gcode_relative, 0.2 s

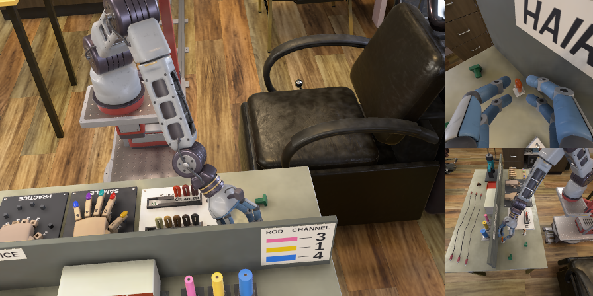R 885 386 57, 45 55 -71, 77 -63 0, 25, tips 18 -21 147, 18 21 147, -18 21 147, -18 -21 146. Camera 1620 322 1077, -72 1 -69, 6 100 -5

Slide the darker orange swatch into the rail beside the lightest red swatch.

G91 G1 X1.2 Y0.8 Z-12.3 A0.0 B0.0 C0.0 S25.7
